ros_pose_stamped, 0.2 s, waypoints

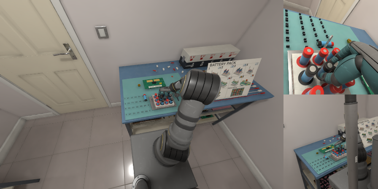R 394 -73 68, -18 18 -97, 71 71 0, 7, tips 13 23 104, 13 49 106, 6 37 56. Base. Camera 13 145 652, 60 -11 -79, -18 -98 0
pose: {position: {x: 0.3945, y: -0.0727, z: 0.0681}, orientation: {x: -0.379, y: -0.916, z: -0.049, w: 0.119}}
gripper: {position: 0.0073}
thumb: {thumb_x: 0.0127, thumb_y: 0.0233, thumb_z: 0.1042}
index: {index_x: 0.0131, index_y: 0.0492, index_z: 0.1061}
middle: {middle_x: 0.0057, middle_y: 0.0372, middle_z: 0.0558}
base: {forward: 0.0000, left: 0.0000, turn_left: 0.000}

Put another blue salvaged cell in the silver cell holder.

pose: {position: {x: 0.3940, y: -0.0723, z: 0.0679}, orientation: {x: -0.379, y: -0.916, z: -0.052, w: 0.124}}
gripper: {position: 0.0061}
thumb: {thumb_x: 0.0127, thumb_y: 0.0223, thumb_z: 0.1042}
index: {index_x: 0.0131, index_y: 0.0502, index_z: 0.1061}
middle: {middle_x: 0.0057, middle_y: 0.0372, middle_z: 0.0559}
base: {forward: -0.0001, left: 0.0001, turn_left: 0.000}
